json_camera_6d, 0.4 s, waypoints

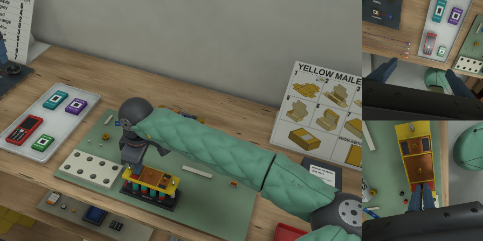R -124 137 980, -7 72 69, -28 65 -71, 5. L -555 -191 981, -7 72 69, 94 27 -19, 110. Camera 1689, 7 -72 -69
{"right": {"position": [-0.124, 0.137, 0.980], "rotation": [0.958, 0.242, -0.152, -0.277, 0.651, -0.706], "gripper": 0.005}, "left": {"position": [-0.555, -0.191, 0.981], "rotation": [0.326, -0.634, 0.701, 0.943, 0.274, -0.191], "gripper": 0.110}}

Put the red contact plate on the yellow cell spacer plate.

{"right": {"position": [-0.124, 0.137, 0.980], "rotation": [0.958, 0.242, -0.152, -0.277, 0.652, -0.706], "gripper": 0.020}, "left": {"position": [-0.555, -0.191, 0.981], "rotation": [0.326, -0.634, 0.701, 0.943, 0.273, -0.192], "gripper": 0.110}}
